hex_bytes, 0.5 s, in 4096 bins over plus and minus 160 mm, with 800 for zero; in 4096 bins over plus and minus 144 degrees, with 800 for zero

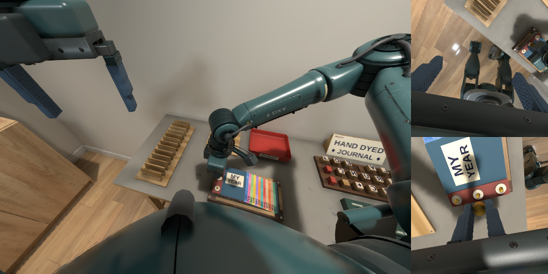R 42 418 235, 0 100 0, -31 0 -95, 19. L -184 126 189, 0 100 0, 99 0 14, 110. Base. Head -8 47. Camera 526, 0 73 69, 100 0 0

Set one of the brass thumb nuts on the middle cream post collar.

86E7FA8B28077FF777E61800800800800800800000800800800800800
